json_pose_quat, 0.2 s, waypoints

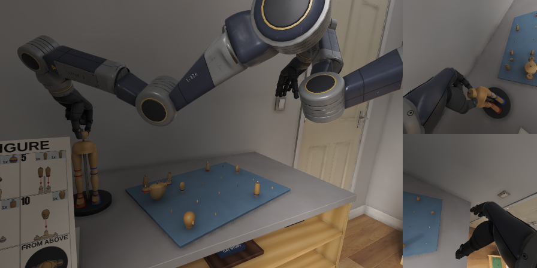R 507 -64 369, 0 0 -100, 100 0 0, 96, tips 15 -12 123, 21 106 124, 4 106 125, -13 107 122, -28 104 102. L 447 634 236, -4 -1 -100, -97 23 3, 12, tips 15 -28 124, 15 -65 125, 7 -45 63, -10 -43 56, -22 -42 51. Base. Camera -250 414 394, 95 -20 -22, -19 -98 4
{"right": {"position": [0.507, -0.064, 0.369], "rotation": [0.000, -0.707, -0.707, 0.001], "gripper": 0.096, "thumb": [0.015, -0.012, 0.123], "index": [0.021, 0.106, 0.124], "middle": [0.004, 0.106, 0.125], "ring": [-0.013, 0.107, 0.122], "little": [-0.028, 0.104, 0.102]}, "left": {"position": [0.447, 0.634, 0.236], "rotation": [0.017, 0.619, -0.785, -0.009], "gripper": 0.012, "thumb": [0.015, -0.028, 0.124], "index": [0.015, -0.065, 0.125], "middle": [0.007, -0.045, 0.063], "ring": [-0.010, -0.043, 0.056], "little": [-0.022, -0.042, 0.051]}, "base": [0.000, 0.000, 0.000]}

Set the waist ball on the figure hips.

{"left": {"position": [0.447, 0.634, 0.231], "rotation": [0.016, 0.619, -0.785, -0.009], "gripper": 0.000, "thumb": [0.016, -0.038, 0.121], "index": [0.017, -0.053, 0.122], "ring": [-0.010, -0.042, 0.056]}}
